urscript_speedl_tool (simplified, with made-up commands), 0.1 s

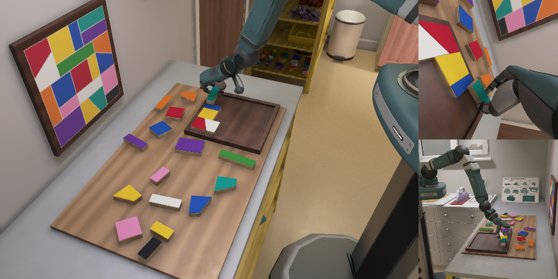R 15 675 1015, 9 90 42, -98 0 21, 14, tips 15 26 124, 15 64 125, 7 45 64. Base. Camera 746, 0 66 75, 100 0 0

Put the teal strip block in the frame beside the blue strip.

speedl(in_tool([-0.013, 0.002, 0.005, 0.00, 0.00, 0.00]), a=5)
rq_move(255)
set_thumb([0.000, 0.000, 0.000])
set_index([0.000, 0.000, 0.000])
set_middle([0.000, 0.000, 0.000])
set_base([0.000, 0.000, 0.00])
